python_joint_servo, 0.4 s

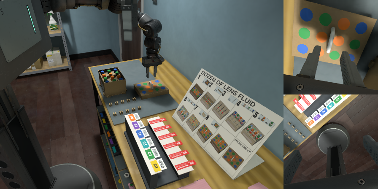R joints 151 -3 -147 91 -26 60 -172, 521 -83 562, 0 0 -100, 0 -100 0, 110. L joints 85 42 -120 70 -58 8 -121, 565 437 124, 0 0 -100, -89 -46 0, 36. Torso joints 884. Base. Camera 599 -632 730, -7 81 -58, 100 9 1
right.servo_j([2.639, -0.061, -2.563, 1.589, -0.456, 1.048, -3.001])
right.gripper.move(0.110)
left.servo_j([1.491, 0.726, -2.096, 1.224, -1.005, 0.131, -2.114])
left.gripper.move(0.036)
torso.move(0.884)
base.move(0.000, 0.000, 0.000)

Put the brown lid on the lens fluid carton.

right.servo_j([2.639, -0.061, -2.563, 1.588, -0.456, 1.049, -3.001])
left.servo_j([1.480, 0.719, -2.098, 1.211, -0.996, 0.132, -2.121])
